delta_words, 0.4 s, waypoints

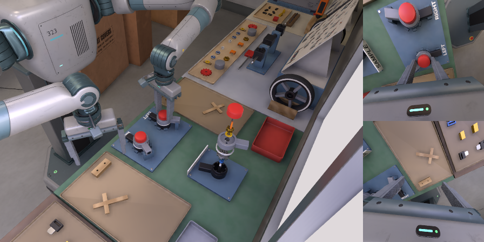R -221 694 483, 0 100 0, -94 0 -33, 128. L -37 764 734, 0 100 0, -72 0 70, 51. Base. Camera 1642, 3 74 67, 100 -4 0

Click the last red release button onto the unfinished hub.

R right 0 L left 1 up 7 away 1 close 1 B500500500
